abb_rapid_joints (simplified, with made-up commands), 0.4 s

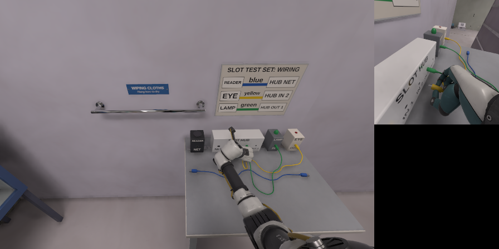R joints 18 20 70 -25 -74 121, 495 -526 39, 47 -17 -86, -35 -94 0, 2, tips 18 34 106, 19 57 108, 6 46 63, -10 44 55, -22 42 50. Torso joints 411. Base. Camera 75 -36 706, 73 -29 -62, -37 -93 0
MoveAbsJ [17.6,20.5,70.0,-25.3,-74.3,120.9], v10, fine, tool0;
g_MoveTo 2.4;
Set_thumb [18.2,33.9,106.3];
Set_index [18.5,56.9,107.5];
Set_middle [6.2,45.6,62.7];
Set_ring [-10.3,43.6,55.3];
Set_little [-22.2,41.9,50.0];
Set_torso [411.1];
Set_base [0.0,0.0,0.0];

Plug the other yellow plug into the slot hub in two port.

MoveAbsJ [19.5,20.1,68.2,-25.1,-75.4,119.8], v20, fine, tool0;
g_MoveTo 0.0;
Set_thumb [19.2,43.2,102.0];
Set_index [20.6,48.6,103.2];
Set_middle [6.2,45.6,62.8];
Set_ring [-10.4,43.8,55.1];
Set_little [-21.9,41.9,49.9];
